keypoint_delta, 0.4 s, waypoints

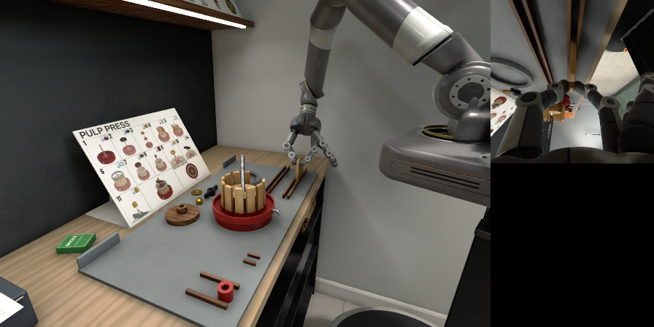R 191 335 919, -22 85 -48, 91 -1 -42, 3, tips 0 -16 175, 30 120 161, 0 11 178, -30 120 161. Base. Camera 429, -1 35 94, 100 2 0

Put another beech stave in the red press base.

R495470496507500496499500501t500513494i500488509m500479490r500488509 B500500500
